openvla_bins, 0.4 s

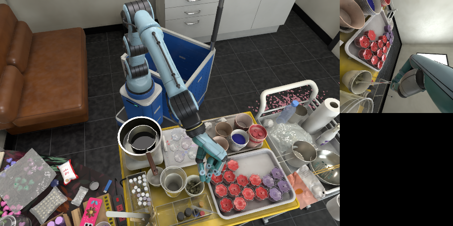R 123 219 731, -18 97 15, 98 19 -2, 0, tips 19 47 147, 20 60 149, 7 54 74, -12 51 67, -26 50 61. Camera 1784, 0 -56 -83

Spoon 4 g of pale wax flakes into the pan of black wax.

128 136 126 129 153 169 0 128 128 128 128 128 128 128 128 128 128 128 128 128 128 128
